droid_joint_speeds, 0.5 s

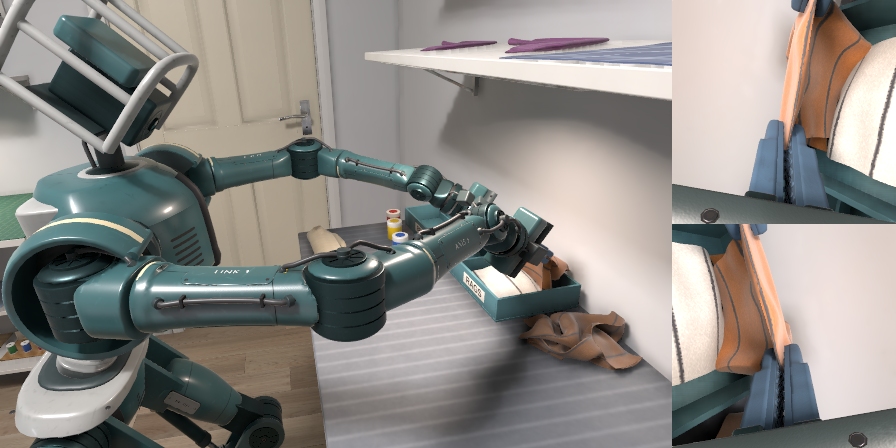R joints 91 18 -96 58 67 -31 -46, 752 -52 110, 77 36 -53, 56 1 83, 3. L joints 91 19 -99 61 65 -28 -39, 748 53 106, 78 -37 -51, -56 -4 -83, 4. Torso joints 267. Base. Camera 303 -709 498, 10 92 -39, 99 -13 -7

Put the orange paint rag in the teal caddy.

[0.01, 0.07, 0.01, 0.16, 0.20, -0.25, -0.04, 0.95, 0.02, 0.07, -0.01, 0.16, 0.26, -0.20, -0.05, 1.00, 0.003, 0.000, 0.000, 0.000]
